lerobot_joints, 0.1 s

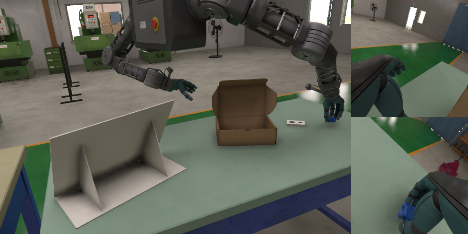R joints 59 33 -93 52 55 -25 37, 673 -292 44, 0 0 -100, 100 8 0, 38, tips 15 20 124, 21 71 125, 4 74 125, -12 68 122. L joints -32 46 -72 133 -83 -80 153, 165 94 186, 61 -48 -63, -68 -73 -9, 96, tips 15 25 115, 21 -119 116, 4 -119 117, -13 -120 114. Torso joints 507. Base. Camera -525 -903 521, 47 81 -35, 85 -52 -7
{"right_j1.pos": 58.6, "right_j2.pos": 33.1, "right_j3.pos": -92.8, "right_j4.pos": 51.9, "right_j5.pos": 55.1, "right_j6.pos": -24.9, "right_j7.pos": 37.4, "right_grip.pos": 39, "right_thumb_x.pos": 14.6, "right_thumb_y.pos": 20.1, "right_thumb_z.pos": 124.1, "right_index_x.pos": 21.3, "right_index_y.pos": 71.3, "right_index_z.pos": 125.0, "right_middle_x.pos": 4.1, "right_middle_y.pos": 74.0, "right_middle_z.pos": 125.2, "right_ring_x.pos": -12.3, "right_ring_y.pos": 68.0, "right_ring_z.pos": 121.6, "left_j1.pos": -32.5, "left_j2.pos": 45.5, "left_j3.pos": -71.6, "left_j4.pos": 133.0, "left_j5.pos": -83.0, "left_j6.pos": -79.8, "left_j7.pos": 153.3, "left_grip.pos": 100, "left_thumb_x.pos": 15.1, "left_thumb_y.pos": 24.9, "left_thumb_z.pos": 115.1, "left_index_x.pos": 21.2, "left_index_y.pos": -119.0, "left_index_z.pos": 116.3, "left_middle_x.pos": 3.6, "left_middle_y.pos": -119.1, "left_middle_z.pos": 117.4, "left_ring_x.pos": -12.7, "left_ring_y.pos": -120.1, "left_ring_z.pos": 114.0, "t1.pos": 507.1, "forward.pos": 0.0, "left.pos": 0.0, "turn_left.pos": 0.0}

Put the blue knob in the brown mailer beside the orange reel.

{"right_j1.pos": 58.6, "right_j2.pos": 33.0, "right_j3.pos": -92.8, "right_j4.pos": 51.8, "right_j5.pos": 55.2, "right_j6.pos": -24.9, "right_j7.pos": 37.3, "right_grip.pos": 24, "right_thumb_x.pos": 15.8, "right_thumb_y.pos": 32.7, "right_thumb_z.pos": 121.9, "right_index_x.pos": 21.1, "right_index_y.pos": 63.2, "right_index_z.pos": 123.1, "right_middle_x.pos": 4.1, "right_middle_y.pos": 68.7, "right_middle_z.pos": 124.2, "right_ring_x.pos": -12.4, "right_ring_y.pos": 68.1, "right_ring_z.pos": 121.6, "left_j1.pos": -32.5, "left_j2.pos": 45.5, "left_j3.pos": -71.6, "left_j4.pos": 133.0, "left_j5.pos": -83.0, "left_j6.pos": -79.8, "left_j7.pos": 153.3, "left_grip.pos": 100, "left_thumb_x.pos": 15.0, "left_thumb_y.pos": 25.1, "left_thumb_z.pos": 115.0, "left_index_x.pos": 21.1, "left_index_y.pos": -119.2, "left_index_z.pos": 116.3, "left_middle_x.pos": 3.5, "left_middle_y.pos": -119.2, "left_middle_z.pos": 117.3, "left_ring_x.pos": -12.6, "left_ring_y.pos": -120.2, "left_ring_z.pos": 113.9, "t1.pos": 507.2, "forward.pos": 0.1, "left.pos": 0.0, "turn_left.pos": 0.0}
